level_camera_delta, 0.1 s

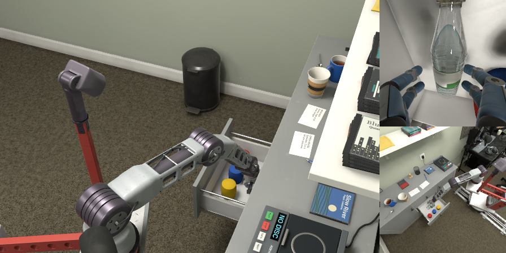R 274 1668 1332, 34 90 26, -89 22 40, 79, tips 18 -47 146, 18 48 147, -18 48 146, -18 -47 146. Camera 1724, -2 69 72, 100 3 0

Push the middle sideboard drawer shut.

R493456504500500500499i500500500m500500500r500499500
